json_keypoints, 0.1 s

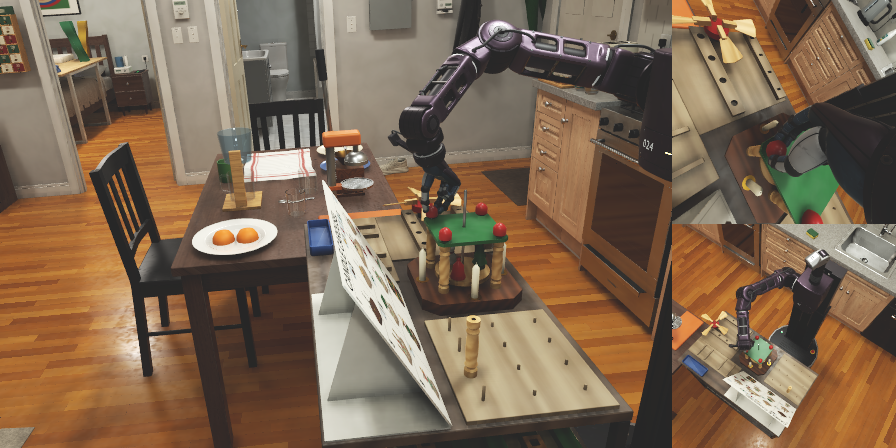R 516 -138 169, 24 11 -97, -88 -40 -26, 18, tips 13 23 104, 20 53 105, 6 54 105, -8 35 47, -18 35 43. Base. Camera 800 914 617, -6 -91 -40, -99 9 -5
{"arm": {"points": [488.1, -151.5, 284.6, 533.0, -130.7, 173.7, 499.7, -146.0, 163.8], "thumb": [13.3, 23.0, 104.4], "index": [20.4, 52.8, 105.3], "middle": [5.7, 54.3, 105.2], "ring": [-8.1, 35.2, 47.0], "little": [-18.3, 35.4, 42.8]}, "base": [0.0, 0.0, 0.000]}

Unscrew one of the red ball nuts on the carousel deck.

{"arm": {"points": [486.8, -145.8, 283.5, 527.3, -133.7, 170.6, 506.0, -140.7, 164.6], "thumb": [12.8, 29.0, 103.4], "index": [19.9, 50.3, 104.7], "middle": [5.7, 51.3, 104.7], "ring": [-8.1, 35.4, 46.8], "little": [-18.1, 35.4, 42.8]}, "base": [0.2, -0.1, 0.000]}
